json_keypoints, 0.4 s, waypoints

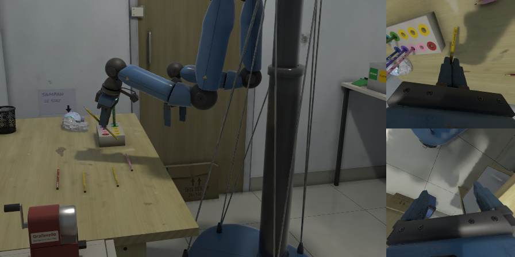R 363 -139 41, 0 0 -100, 32 95 0, 94. L 508 229 117, 33 -14 -93, -13 97 -19, 6. Base. Camera -309 1665 576, 30 -91 -28, -95 -31 1
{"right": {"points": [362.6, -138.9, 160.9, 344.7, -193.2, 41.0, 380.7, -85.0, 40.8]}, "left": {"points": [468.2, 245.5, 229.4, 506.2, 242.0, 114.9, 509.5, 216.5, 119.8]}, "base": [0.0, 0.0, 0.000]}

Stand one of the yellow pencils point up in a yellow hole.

{"right": {"points": [362.6, -138.8, 160.9, 344.8, -193.1, 41.0, 380.8, -84.9, 40.8]}, "left": {"points": [437.4, 157.3, 227.3, 523.4, 142.1, 144.4, 519.7, 122.3, 146.6]}, "base": [0.1, 0.0, 0.000]}
